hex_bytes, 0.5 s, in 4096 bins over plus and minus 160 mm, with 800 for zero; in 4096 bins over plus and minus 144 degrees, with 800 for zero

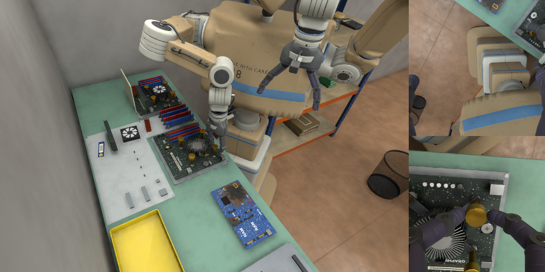R 61 654 597, 1 100 1, 49 0 -87, 23, tips 0 -20 145, 0 19 145. L 233 367 518, 0 100 0, -89 0 45, 126, tips 0 75 146, 0 -74 147. Base. Camera 719, 2 71 71, 100 -3 0

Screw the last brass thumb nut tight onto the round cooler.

7FC7F87FA8007FE4BACBA800800800800800800800800800800800800000800800800800800800800800800
